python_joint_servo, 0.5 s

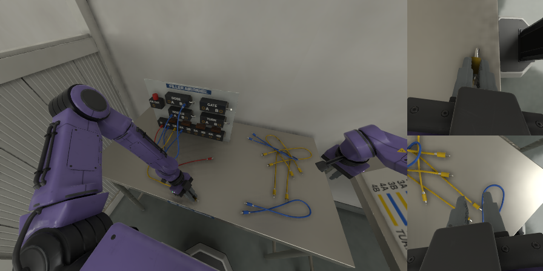R joints 135 53 39 105 71 85 -117, 534 -333 222, 19 -20 -96, -71 -70 0, 25. L joints 123 34 9 125 14 -16 -126, 336 159 22, -9 -54 -83, -99 16 0, 12. Torso joints 824. Base. Head 20 46. Camera 126 27 692, 65 24 -72, 34 -94 0
right.servo_j([2.362, 0.925, 0.688, 1.836, 1.241, 1.490, -2.050])
right.gripper.move(0.025)
left.servo_j([2.149, 0.594, 0.165, 2.174, 0.247, -0.281, -2.197])
left.gripper.move(0.012)
torso.move(0.824)
base.move(0.000, 0.000, 0.000)
head.move(0.349, 0.801)

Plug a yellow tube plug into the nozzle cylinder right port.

right.servo_j([2.362, 0.925, 0.687, 1.837, 1.240, 1.490, -2.049])
left.servo_j([2.498, 0.545, -0.124, 2.140, 0.424, -0.651, -1.918])
left.gripper.move(0.000)
head.move(0.346, 0.802)
